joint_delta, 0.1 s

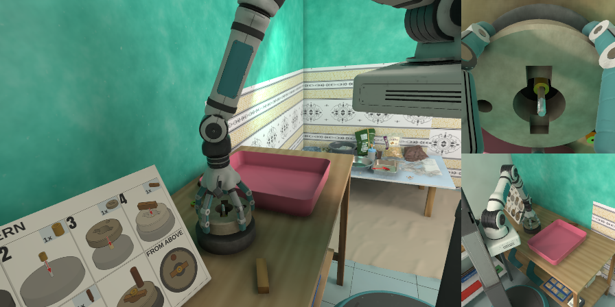R joints -47 60 94 0 26 56, 428 392 76, 0 -1 -100, 99 -16 0, 143, tips 0 -78 149, 75 -24 148, 47 65 148, -47 65 148, -75 -23 149. Torso joints 848. Base. Camera -72 804 489, 69 -63 -34, -70 -71 -10

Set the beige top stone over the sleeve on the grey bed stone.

R500505499500494501485t499533502i448517496m463456497r537455497l551518496 B500500500
